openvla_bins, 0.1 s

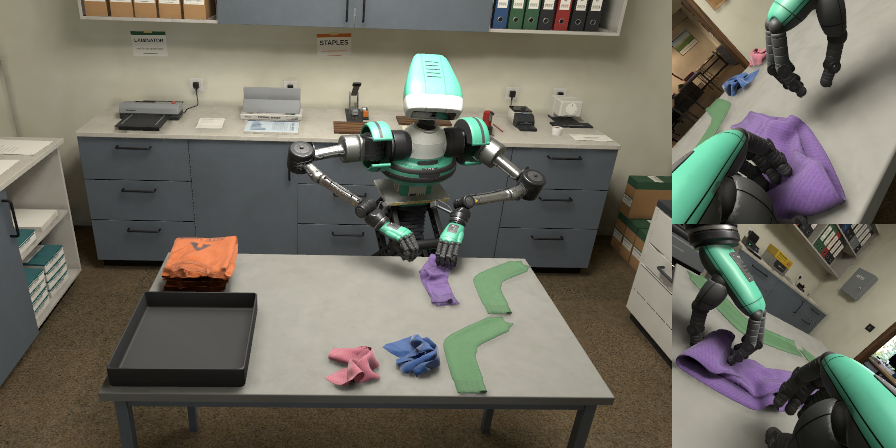R 249 112 1974, 29 93 22, 79 -10 -61, 20, tips 15 29 124, 21 65 125, 4 65 125, -12 65 121, -28 68 110. L 376 129 2027, -12 95 30, 45 -22 87, 41, tips 15 -18 125, 21 -74 125, 4 -74 125, -12 -74 122, -27 -78 110. Base. Camera 1012, 3 -90 -44

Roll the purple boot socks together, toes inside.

128 128 128 128 128 128 55 128 128 128 128 128 128 128 128 128 128 128 128 128 128 128 127 128 127 128 128 128 87 128 127 128 128 128 128 128 128 128 128 128 128 128 128 128 128 128 128
